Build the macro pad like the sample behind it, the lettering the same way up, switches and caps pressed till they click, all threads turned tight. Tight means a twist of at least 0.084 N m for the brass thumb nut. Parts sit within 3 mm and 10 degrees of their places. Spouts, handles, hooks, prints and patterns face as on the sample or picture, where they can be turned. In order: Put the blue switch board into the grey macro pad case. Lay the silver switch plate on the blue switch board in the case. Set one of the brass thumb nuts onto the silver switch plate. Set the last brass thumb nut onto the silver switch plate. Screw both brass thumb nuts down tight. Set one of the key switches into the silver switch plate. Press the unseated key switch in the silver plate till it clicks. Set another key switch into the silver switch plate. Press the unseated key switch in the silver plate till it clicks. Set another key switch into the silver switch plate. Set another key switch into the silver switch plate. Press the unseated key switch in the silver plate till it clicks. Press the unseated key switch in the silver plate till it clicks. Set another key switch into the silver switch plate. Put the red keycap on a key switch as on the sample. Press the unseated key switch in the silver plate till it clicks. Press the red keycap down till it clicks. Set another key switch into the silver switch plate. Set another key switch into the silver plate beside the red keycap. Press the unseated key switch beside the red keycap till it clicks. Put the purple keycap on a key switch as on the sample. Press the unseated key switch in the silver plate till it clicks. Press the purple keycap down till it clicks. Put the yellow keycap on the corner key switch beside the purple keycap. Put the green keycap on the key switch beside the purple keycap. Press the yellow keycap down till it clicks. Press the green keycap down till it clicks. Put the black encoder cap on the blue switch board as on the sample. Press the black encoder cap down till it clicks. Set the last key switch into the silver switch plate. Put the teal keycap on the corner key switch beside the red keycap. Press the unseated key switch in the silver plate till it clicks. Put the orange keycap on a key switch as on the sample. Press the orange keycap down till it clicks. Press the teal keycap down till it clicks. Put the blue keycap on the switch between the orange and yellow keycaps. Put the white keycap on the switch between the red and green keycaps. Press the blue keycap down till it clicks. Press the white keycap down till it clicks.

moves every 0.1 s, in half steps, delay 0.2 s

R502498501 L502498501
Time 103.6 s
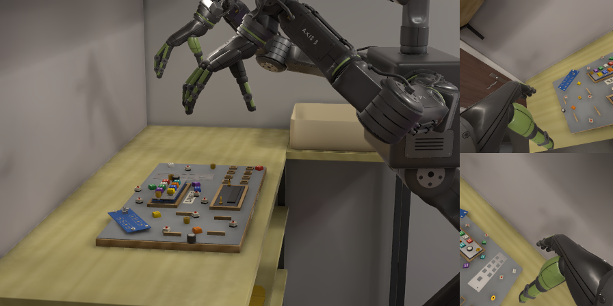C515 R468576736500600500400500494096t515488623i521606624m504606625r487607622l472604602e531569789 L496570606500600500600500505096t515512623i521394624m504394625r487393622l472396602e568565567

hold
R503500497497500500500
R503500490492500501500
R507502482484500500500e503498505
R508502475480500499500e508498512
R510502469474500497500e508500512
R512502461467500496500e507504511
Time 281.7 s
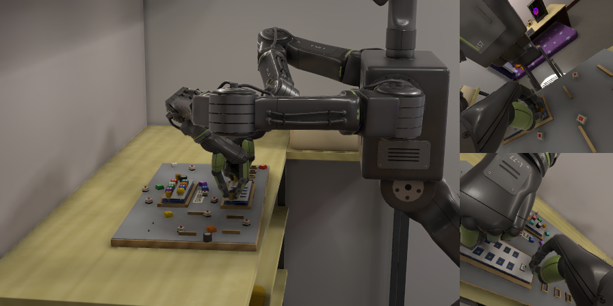C515 R505632694501600500402501517000t513540623i521543621m506561627r490543556l478542551e530561763 L499629660500600500400500505002t517462624i525441625m506449624r490457556l478458551e502572598

Rt501504499i500501500m500496498 L503498497t501496499i499503499m500501500
Rt500498500m500502500 L503496497t502502500i500498500m500499500
R500498500t500496500i500504500m501504500 L503496497500500500500t502503500i500496500m500497500
R502496501500496500500t500495500i501508501m500505500r500500501 L501498496500494500500t501505500i500494500m500493500r500500501
R502496501500476500500t501492500i503518503m500507499r500498503l501498503 L501496496500474500500t500508500i500493500m500485500r500503503l500502504
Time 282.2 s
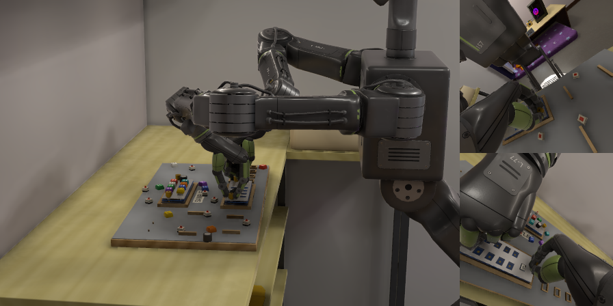C515 R505631694501600500402501517000t513539623i521543621m506562627r490543556l478542551e530561763 L500629660500600500400500505004t515464624i525441625m507449625r490457556l478458551e502572598

R500496503500452500500t502493501i503524505m500505499r500498506l500498505 L501496498500452500500i499497500m500484500r500502506l500501503e509492458
R500496503500428500500i503527506m500500499r500499504l500499504 L501498498500428500500t499504500m500489500r500501504l501502506
R499498504500414500500i502526505m500497500r500500503l500500502e561494567 L498498499500416500500t500501500m500498501r500500503
R503498503499414502500t500499500i500504501r500500502l500500502 L498498499500416500500m500503501r500500502l501501504
R503496500499420502500t500499500i499494500r500500502 L503496497502422501500r500500502l500500502e525488435
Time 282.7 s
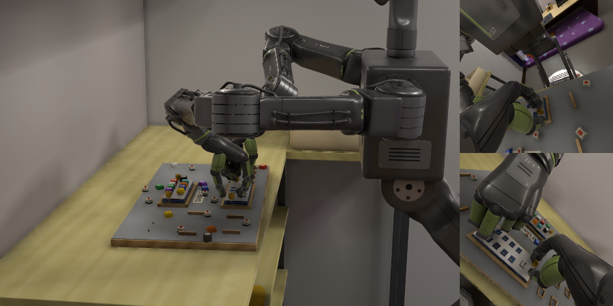C515 R505631694502600501401502485022t515530624i524565624m506569626r490541561l478540555e536561771 L500629660500600499404499472024t515472624i524434625m506432624r490459561l478460555e504571590

R503498500499426502500i499491500r500500502 L503498497502430501500r500500502
R502496501497432500500t500503501m500496500r500500503l501500503 L501498496500436500500t500499500i500501500m500501500r500500503l500500501
R500496503497438500500t500503500i500495500 L501498498500438500500t500494499i500503499m500503499r500500502
R499498502499444502500t501504499i500498499m500497499 L501500498500442500500t500495500i500505500m500505500r500500502e522476464
R500498500499454502500t501511496i499493498m500494497r500500498l500500498 L501498498502456501500
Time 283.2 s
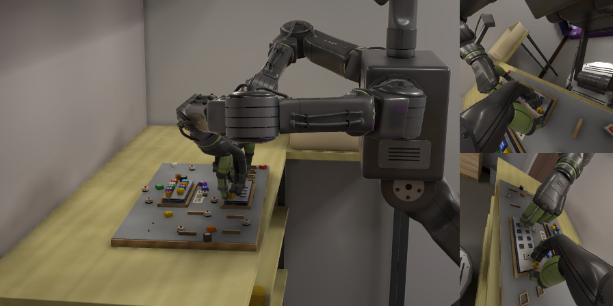C515 R506632694502600502437503423022t515529624i523566625m506565626r490541564l478539558e546558780 L500629659499600499446499416022t515472624i524435625m506435625r490460564l479461559e510568573

R503498497499466502500t500503500i500496500m500495500r500500501l500499500 L503498500502468501500t500498500i500504500m500504500
R503498500500482500500i500498501m500501501r500500501e497506500 L503498500500484500500t500497500i500505500m500505500
Rt499494502i501498501l500500501 Lt500496500i500505500m500505500
Ri500496501 L501498498500500500500i500499500m500505500
R503500500502502501500t500496500i500495500 L501500498500502500500m500505500
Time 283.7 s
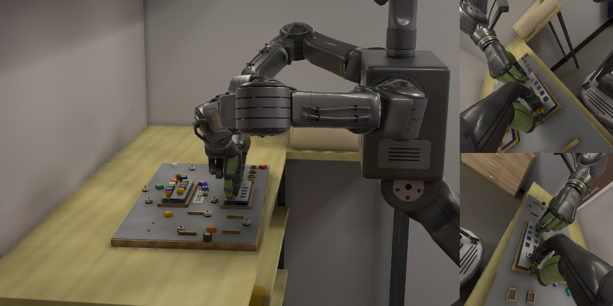C515 R505632694502600501469501405011t515535624i523560625m506560626r490540566l479539559e546559780 L500629659499600499480499402010t516466624i524440625m506441625r490460566l479461560e514564567

R501500498502514501500i500494500 L503500500500514500500i499504499m500501499
R501498498500528500500t500505499i500497499m500498499 L503500500500528500500t500491497i498509498m499503498r500500498l500500499
R504500498500542500500t501514497i499495498m500494498r500500498l501500499e504490501 L503500500500542500500t501487495i498510497m499504497r500500497l501500497e484516523
R504500498500552500500t500504500i500497500m500495500r500499500l501500500e503506505 L501500498500552500500t501484494i498510497m500506497
R503500500500558500500t500502501m500501500 L502500501500558500500i498510496m500506497r500500497l501499497
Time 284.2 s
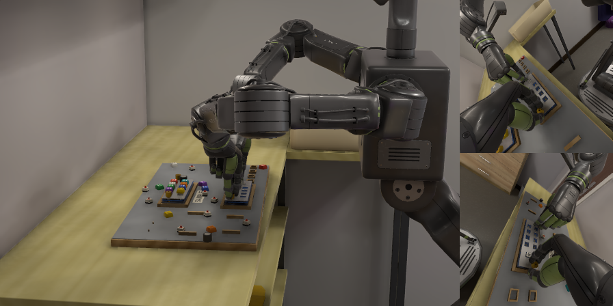C515 R505632694502600501460502409012t515531624i524554626m506562625r490541566l478539559e546557779 L500630659499600499470499405006t516464624i524442626m506445625r490460566l479461559e513566569

R503500500501564498500t500503499i500499499m500497498 L502500501500562500500i498511496r500500497l501500497
R501498498500570500500t501513495i498495496m500493496r500500497l500500498 L503500500500568500500t500484494i498512496e474512556
R498498499500576500500t502519492i498492495m500488495 L503500500499574502500t500482493m500506497r500500497l500500498
R498498499500586500500t502517493i498494497r500500497l501500497 L503500500499582502500i498512495l500500498
R498496499502590501500t502513495i499497500r500500497l501501497e439502436 L503498500500586500500t499480492i497514495r500500497e474504578
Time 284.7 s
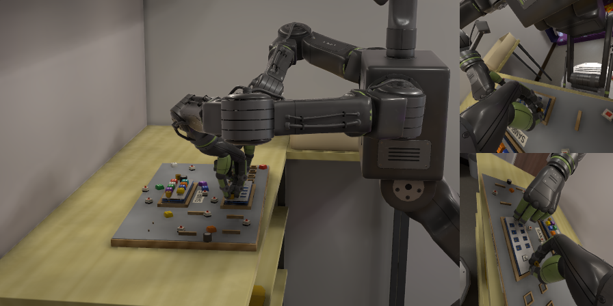C515 R505632694502600502417502445002t515538623i523550624m506562625r490540565l479539559e544560778 L500630660500600500423500436003t517462624i524442626m506447624r491460561l480461555e507570579

R498496499502576501500t501512495i499498500r500500497 L503498500500574500500l500499498
R500498500502558501500t501513495m498486495r500500497l500500498 L504498498499558502500t498483493i497513495m500501500r499499498
R500498503502534501500t503516494i500499499m498486494r500500497l500500498 L504498498499532502500t499486494i498513495m500498501
Rl500500498 Lt500483493i498514494m500498501l500499499
Rt505517493i500498499m500485493r500501498l500501498 Lt500481492i497515494m500499501r500499499
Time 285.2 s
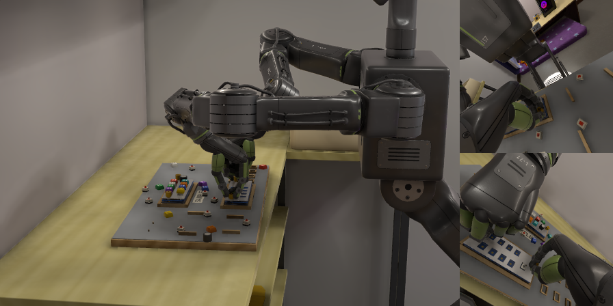C515 R505632694501600500401501512000t514540623i521543622m507562626r490540560l479540555e531562764 L500629660500600500400500500001t516462624i524441626m506451622r490460558l479460552e502571597

Ri500499500 Lt501480492
Rt503513495m500488495 Lt501485494i497510496m500499501l500499500
R502498501500500497500t501505499m499496499 L503498497t500495498i500504499m500499500l500500501
R502496504t500499500i500502500m499501500r500499501l500499501 Lt500501500i501499500r500501501
Rt499497500i501504500m499503500 Lt500503500i501497500m500496500l500501500
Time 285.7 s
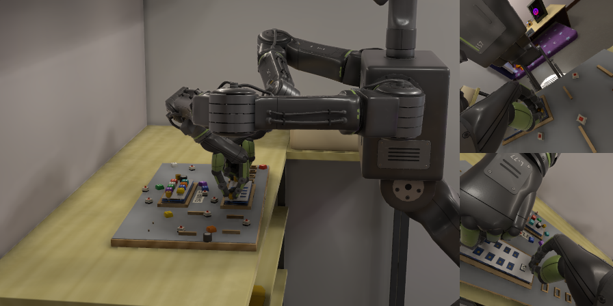C515 R505632694500600501402500518000t514540623i522542621m507562626r491540558l479541552e530562763 L500629660500600500400500505000t515462624i524442626m506451622r490458556l478459551e502571598

R502498501500496500500t499495499i501506500m499505499 L503496497500496500500t500505500i500495500m500494501
R500498503500478500500t501492500i503518503m499507499r500500502l500500503 L501496496500476500500t500508500i499493500m501484503r500500502l500500502
R500498503500456500500t502493501i503523505m500503500r499501505e532492540 L501498496500454500500i499496500m501481504r500500506l501501506e508496462
R500498503500432500500i503528506m500498500l500500502 L501500496500432500500t500503501m501482504
R499500504500414500500t501497501i502529506r500500503l500500502 L500498497500416500500m500494502r500500503l500500502e520496426
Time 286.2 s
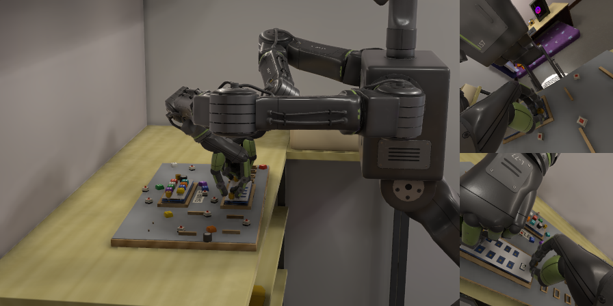C515 R505631694501600501401501511007t513534623i522545619m506567625r491539559l478540554e531562765 L500629660500600500400500498012t515468624i525436626m505446622r490459558l478459552e502572596

R500500503500412500500i500511502r500500502 L500498500500414500500m500502500r500500502l500500502
R502496501499420502500i499496500r500500502l500500502 L503496500500420500500r500500502e525490435
R504496501497426500500i499491500r500500502 L504498498502428501500m500503500
R503496500497432500500t500503500i500495500m500497500l501499502 L503498497502434501500t500497500i500503500m500504500r500500502l501501502
R500496500499438502500i500495500 L501498498502440501500t500494498i499504499m500502499r500500501l501501501e523478460
